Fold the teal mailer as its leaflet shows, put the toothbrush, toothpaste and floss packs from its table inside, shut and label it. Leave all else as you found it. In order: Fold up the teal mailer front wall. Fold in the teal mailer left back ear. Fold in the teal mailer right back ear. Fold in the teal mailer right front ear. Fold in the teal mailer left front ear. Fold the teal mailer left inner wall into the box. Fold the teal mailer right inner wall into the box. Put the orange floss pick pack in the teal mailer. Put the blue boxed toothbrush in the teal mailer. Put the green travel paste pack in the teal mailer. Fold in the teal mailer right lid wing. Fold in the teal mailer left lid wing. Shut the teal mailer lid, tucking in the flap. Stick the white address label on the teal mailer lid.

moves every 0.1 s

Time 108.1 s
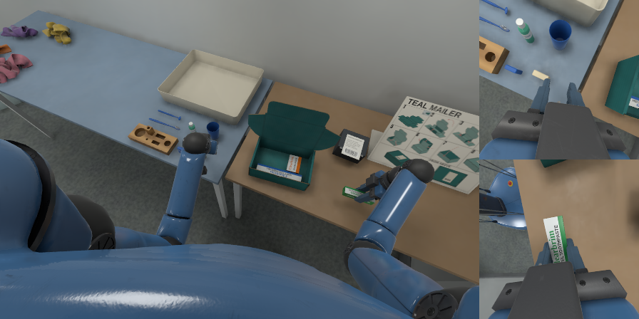C561 R610700319472596502536509593030e572648259 L465689370503586550599506484036e446654264

R447489537500498501500
R446489536
R445491535501499500500
R445494534502498500500
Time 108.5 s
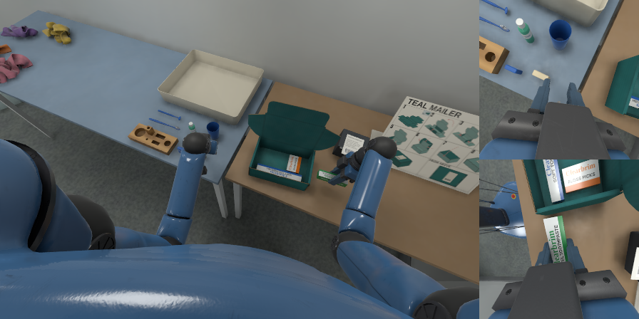C561 R583695337472596501534509594030e565648265 L465689370503586550599506484036e446654264

R445497534502499500500
R445499534503499499500
R444501534504499499500
R444502534504500500500
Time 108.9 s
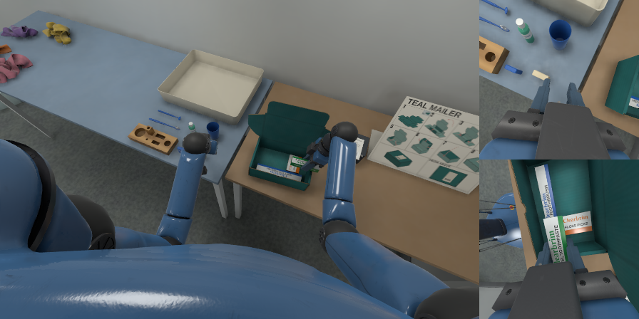C561 R559695352473596504532505595030e558646272 L465689370503586550599506484036e446654264

R444504533504500500500
R447504532505500499500
R457504527503500498500
R469503521500500497500
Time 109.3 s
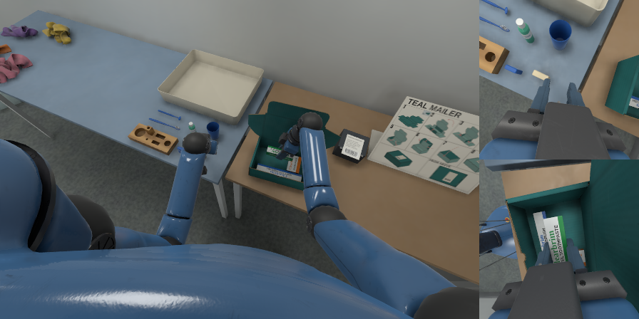C561 R537696366475596508532500595030e551641281 L465689370503586550599506484036e446654264

R484501512
R496500504500500499500
hold
hold
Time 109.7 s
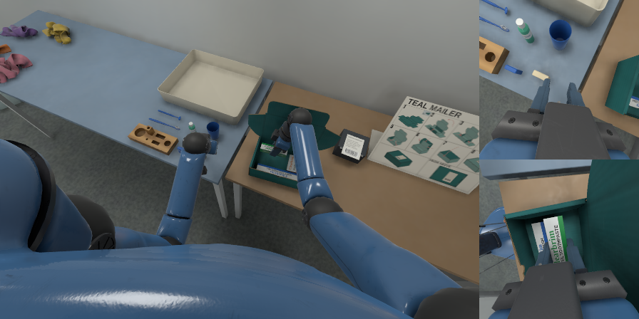C561 R533697369477597508532500595030e548639285 L465689370503586550599506484036e446654264

hold
hold
R500511500
R500524500
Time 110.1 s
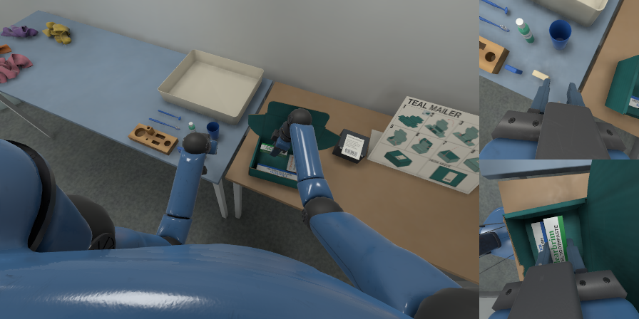C561 R533699369477597507532500595030e548639285 L465689370503586550599505484036e446654264

R500530500
R500531500
R500529500
R500524500
